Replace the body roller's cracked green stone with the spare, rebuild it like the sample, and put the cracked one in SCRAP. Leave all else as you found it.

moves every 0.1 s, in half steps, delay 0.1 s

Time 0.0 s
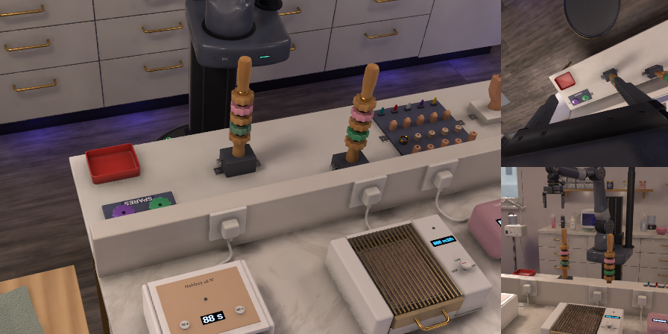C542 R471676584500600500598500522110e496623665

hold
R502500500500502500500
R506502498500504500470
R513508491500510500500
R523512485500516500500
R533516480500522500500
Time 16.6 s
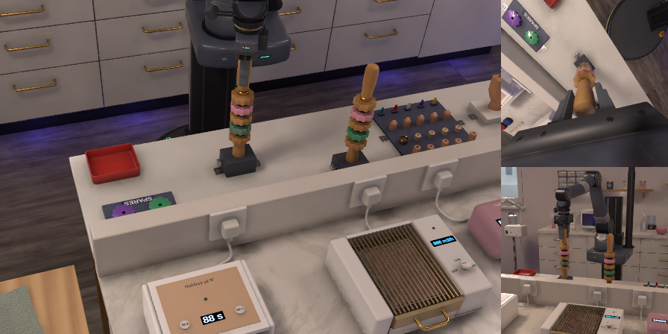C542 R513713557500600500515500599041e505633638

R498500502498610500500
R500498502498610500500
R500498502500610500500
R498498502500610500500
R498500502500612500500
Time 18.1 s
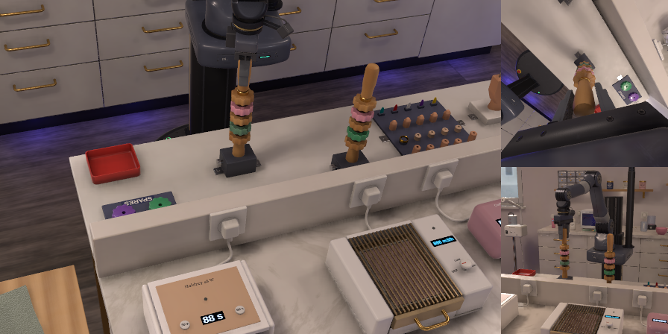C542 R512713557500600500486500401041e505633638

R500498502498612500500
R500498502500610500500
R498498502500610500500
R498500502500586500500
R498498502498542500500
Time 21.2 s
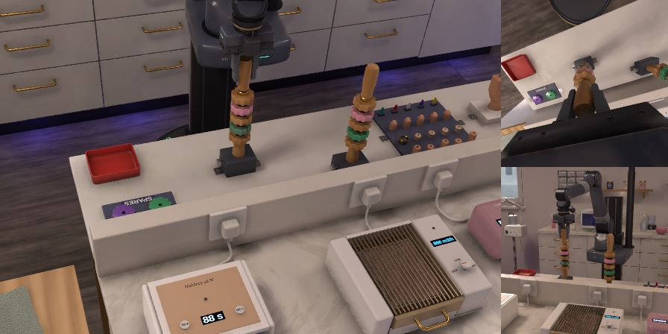C542 R513713557501600500591500541030e505633639

R498498500500390502500
R500498500500388502500
R500498500500388502500
R500498500500388500500
R500498502500390502500
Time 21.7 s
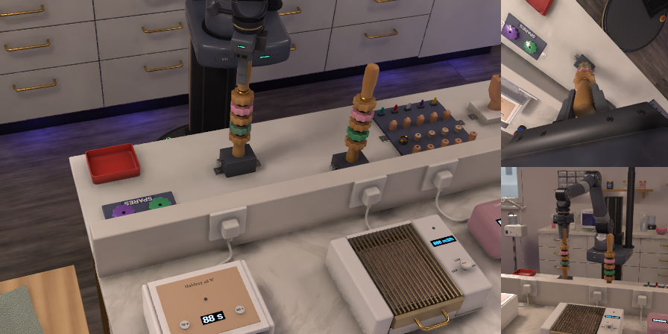C542 R512713557500600500511500599030e505633639

R500498502500390502500
R500498502502390500500
R500498502502390500500
R500498502500388500500
R498498502502390500500
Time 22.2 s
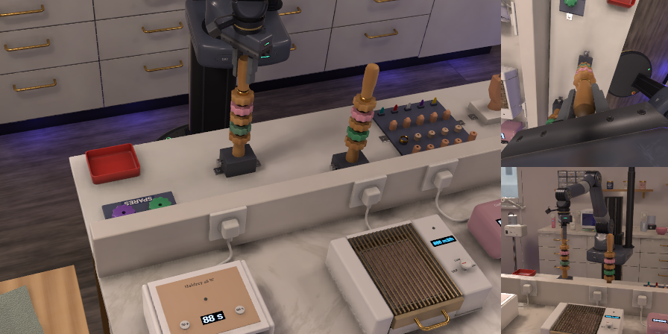C542 R513713557500600500419501559030e505633639

R498498502502414502500
R498498502500458502500
hold
hold
R498498502500500502511
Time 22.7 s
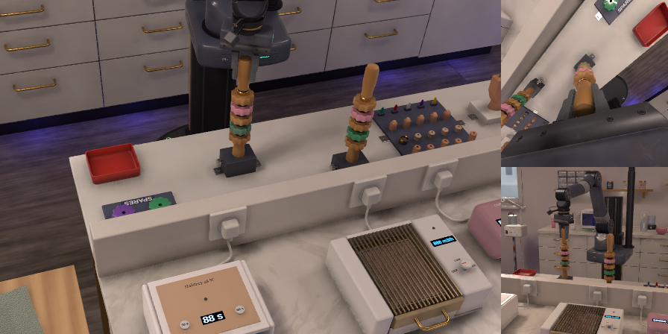C542 R513713557500600500401500513030e505633639

hold
hold
R500498502500502500500
R500498502500508500500
R498498502500546500500
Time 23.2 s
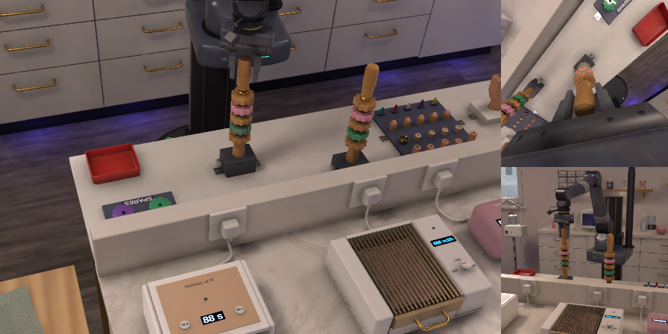C542 R513713557500600500401500514041e505633639

R498500502500588500500
R498500502500608500500
R500498502500610500500
R500498502498612500500
R500500502498612500500
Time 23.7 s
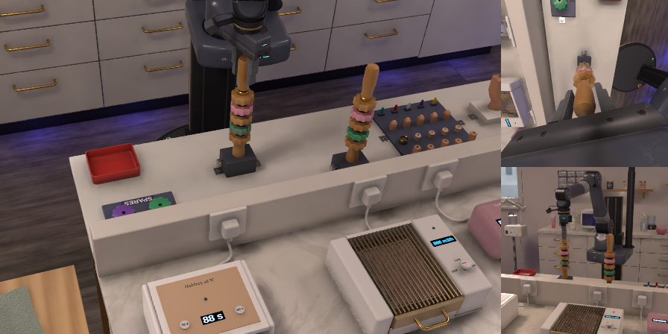C542 R513713557500600500446500584041e505633638

R498500502500610500500
R498498500500610500500
R498498500500610500500
R500498502500610500500
R500500502500612500500
